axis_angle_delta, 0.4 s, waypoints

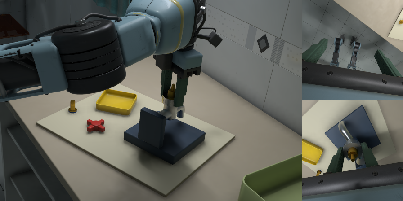R 570 -491 123, 0 0 -100, -35 -94 0, 40. L 427 7 290, 0 0 -100, 0 -100 0, 110. Base. Camera -211 -945 603, 73 48 -48, 59 -80 10

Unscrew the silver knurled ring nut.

right position: 0.0 0.0 0.0; rotation: -0.31 -0.29 0.90 0.5; gripper: 5.2
left position: 0.0 0.0 0.0
base: 0.0 0.0 0.0
